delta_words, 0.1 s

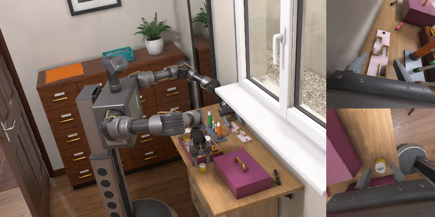R 41 1139 1470, 0 100 0, -98 0 -22, 54. L 276 1144 1841, 24 62 -75, -95 -1 -31, 76. Camera 2047, -7 47 88, 99 15 0

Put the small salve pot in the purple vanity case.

R down 11 tipaway 0 close 17 L right 0
